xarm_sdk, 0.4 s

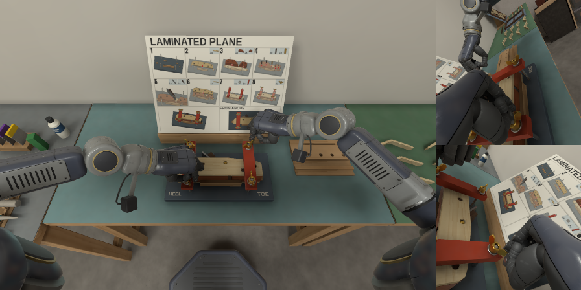R 473 -108 125, 13 22 -97, 50 83 26, 0, tips 21 44 81, 16 52 126, 6 44 74, -10 40 66, -22 39 60. L 342 69 127, 6 -25 -97, -24 94 -26, 0, tips 21 -44 80, 17 -48 125, 6 -43 75, -10 -40 67, -22 -39 60. Base. Head 0 57. Camera 108 4 666, 54 0 -84, 0 -100 0
right.set_servo_cartesian([473.5, -107.6, 124.8, 164.8, -0.1, 149.0])
right.set_gripper_position(0)
right.move_thumb(21.1, 44.0, 80.5)
right.move_index(16.4, 52.0, 125.8)
right.move_middle(6.0, 43.7, 74.3)
right.move_ring(-10.0, 40.5, 66.2)
right.move_little(-22.3, 38.5, 59.6)
left.set_servo_cartesian([342.2, 68.6, 127.4, -164.9, -0.2, -165.8])
left.set_gripper_position(0)
left.move_thumb(21.5, -44.5, 80.4)
left.move_index(17.1, -48.0, 124.6)
left.move_middle(6.2, -43.3, 74.5)
left.move_ring(-10.0, -39.8, 66.6)
left.move_little(-22.3, -38.6, 59.6)
base.move(0.0, 0.0, 0.0)
head.move(0.1, 57.3)

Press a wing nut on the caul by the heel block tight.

right.set_servo_cartesian([468.7, -115.4, 124.5, 165.2, 0.0, 149.1])
right.move_thumb(21.4, 44.3, 80.6)
right.move_index(23.4, 24.8, 112.8)
right.move_middle(6.0, 43.7, 74.2)
right.move_ring(-10.1, 40.1, 66.4)
right.move_little(-22.1, 38.6, 59.8)
left.set_servo_cartesian([326.8, 83.5, 126.2, -164.8, 0.0, -165.7])
left.move_thumb(21.4, -44.6, 80.4)
left.move_index(17.4, -48.2, 124.3)
left.move_middle(6.4, -43.7, 75.1)
left.move_ring(-9.9, -39.6, 67.3)
left.move_little(-21.8, -38.8, 60.3)
base.move(0.1, 0.1, 0.0)
